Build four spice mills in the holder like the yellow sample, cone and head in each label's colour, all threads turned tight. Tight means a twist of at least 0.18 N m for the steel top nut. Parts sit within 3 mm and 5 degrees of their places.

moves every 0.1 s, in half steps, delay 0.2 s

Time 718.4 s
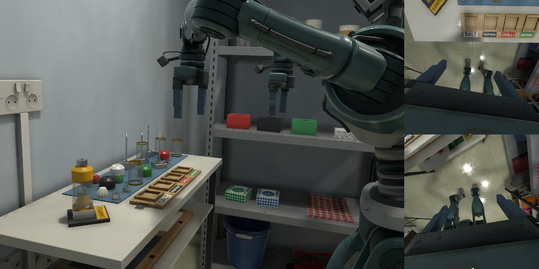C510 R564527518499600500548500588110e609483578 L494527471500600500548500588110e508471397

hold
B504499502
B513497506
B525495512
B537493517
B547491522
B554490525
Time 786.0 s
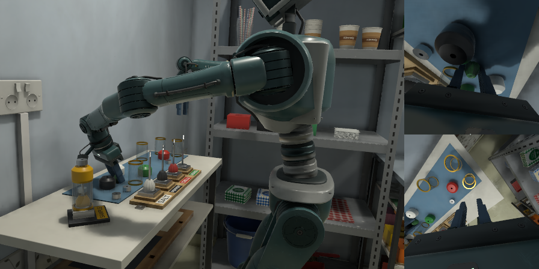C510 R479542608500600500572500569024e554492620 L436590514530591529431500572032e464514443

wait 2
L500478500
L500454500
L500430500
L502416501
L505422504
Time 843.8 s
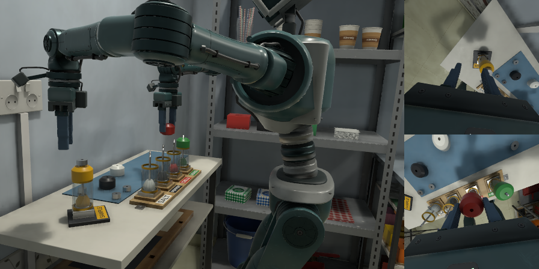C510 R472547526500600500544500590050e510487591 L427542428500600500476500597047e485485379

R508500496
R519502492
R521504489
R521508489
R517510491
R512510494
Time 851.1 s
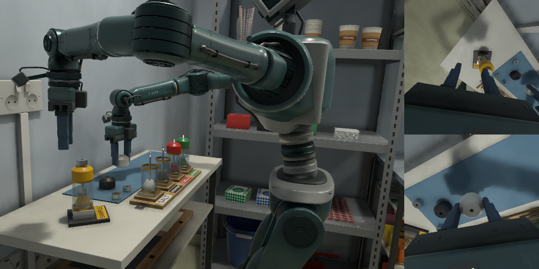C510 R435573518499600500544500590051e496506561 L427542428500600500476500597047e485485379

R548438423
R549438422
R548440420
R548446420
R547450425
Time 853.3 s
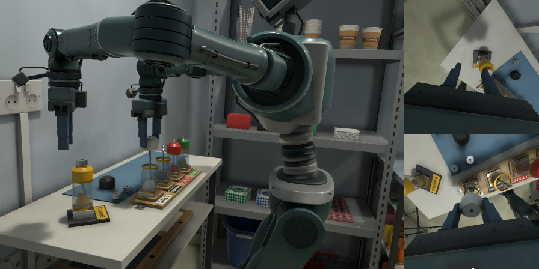C510 R466550477500600500544500590051e494490547 L427542428500600500476500597047e485485379

R500526500
R500534500
R500534500
R500532500
R500524500
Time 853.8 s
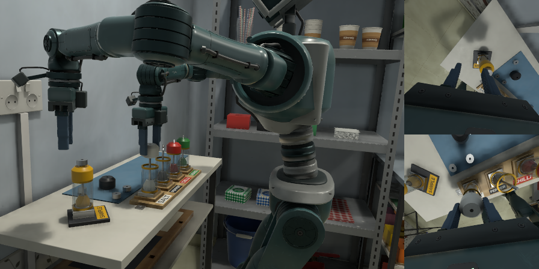C510 R466556477500600500544500590051e494494547 L427542428500600500476500597047e485485379

R500518500
R500514500
R500510500
R500506500
hold
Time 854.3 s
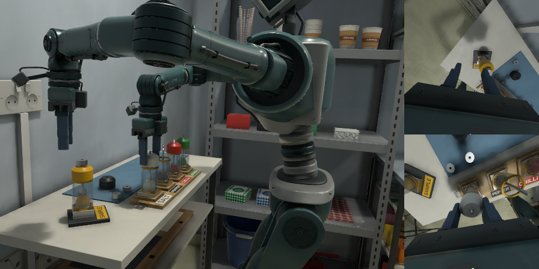C510 R466563477500600500544500590051e494497546 L427542428500600500476500597047e485485379

hold
R500502500500500500514
hold
R500502500
hold
hold
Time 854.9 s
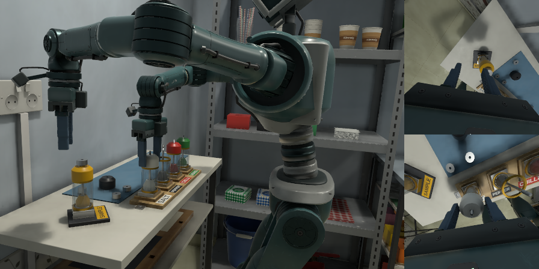C510 R466563477500600500544500590064e494497546 L427542428500600500476500597047e485485379

hold
R499478502
R499458504
R501450518500502500500
R506452538 L500500503500500500521
R508456565500504500500 L500496523500502500500
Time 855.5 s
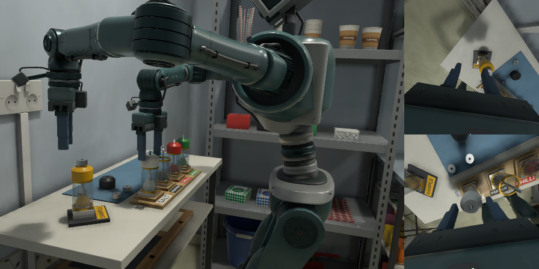C510 R466557478500600500544500590065e494495547 L427542428500600500476500597047e485485379

R508464587500506500500 L501494547500506500500
R510470597500506500500 L503502577500512500500
R512474598501506498500 L503516596500516500500e456488552
R510478600501508498500 L504526605500518500500
R510482600500508500500 L504532602500520500500
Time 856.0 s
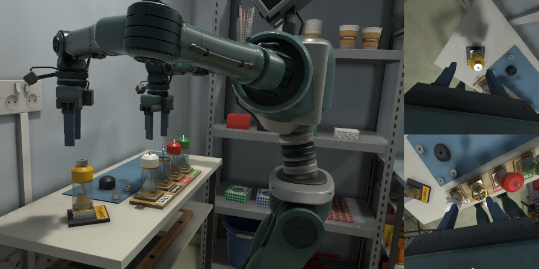C510 R468547499499600500548501588065e497488566 L428542440500600500482500598068e481484384

R510484600500508500500 L504536602500524500500
R510484600501508498500 L504538602500524500500
R510486600501510498500 L503542599500524500500
R510488600501510498500 L503548596502524501500e469516578
R509488601501510498500 L503554594502524501500e473520583
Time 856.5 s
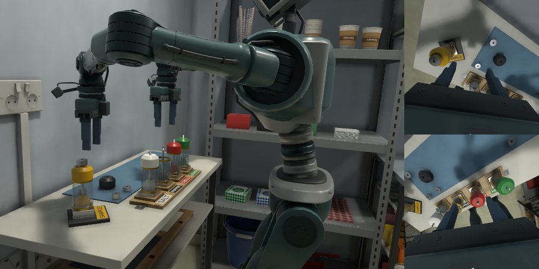C510 R471542527499600500555501584065e509486589 L429552469500600499503501600068e468485403

R510488600500510500500 L502558588500522500500
R510490600500508500500 L502568578500518500500
R510492600500508500500e564494545 L504574567502516501500
R510492600502510501500e563496540 L502564540502512501500
R510494600503510500500e561502535 L501550518
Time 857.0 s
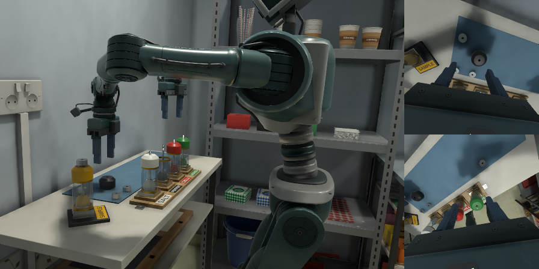C510 R474539555500600499562501578065e526486607 L430569493501600499523500597068e461492426

R510496600501508498500 L499526507502502501500
R509498601500508500500 L499508502
R509500601500508500500 L500500500500500500500
R510504600501506498500
R510510597501506498500
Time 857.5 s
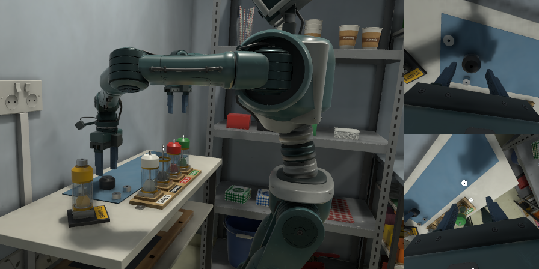C510 R476537583499600500569501573065e543487616 L430578497500600500528500596068e461499433

R508514593502506501500
R507520569
R506522541
R502514517
hold
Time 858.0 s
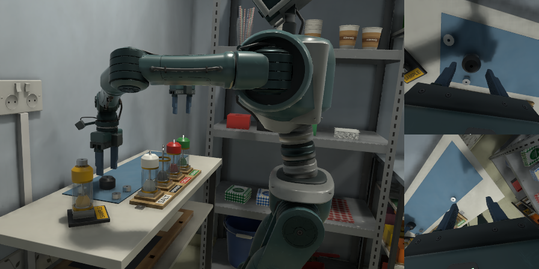C510 R479541606500600500572500570065e553490620 L430578497500600500528500596068e461499433

R500500500500502500500
hold
L500502500
L500508500
L501518498
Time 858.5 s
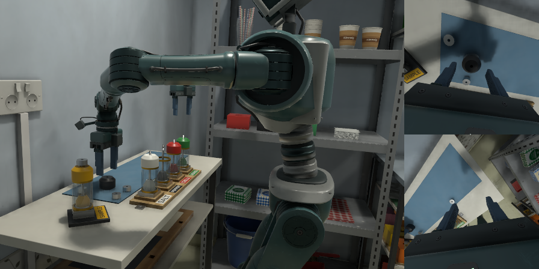C510 R479542608499600500572500569065e554491620 L430578497500600500528500596068e461499433

L501528498
L500534500
L500532500
L500530500
L498520499
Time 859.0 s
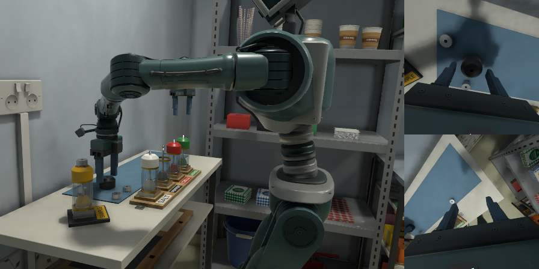C510 R479542608499600500572500569065e554491620 L430584497500600500528500596068e461502434

L500512500
hold
L500502500
L500500500500500500460
L500500500500500500460
